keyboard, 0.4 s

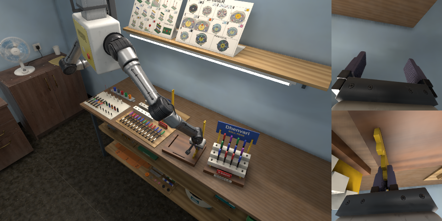R 210 1092 955, 18 94 29, -85 0 53, 8. L -396 866 1733, 47 70 54, -75 0 66, 94. Base. Camera 1171, -1 63 78, 100 1 0

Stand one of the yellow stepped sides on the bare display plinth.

R> f6 x7
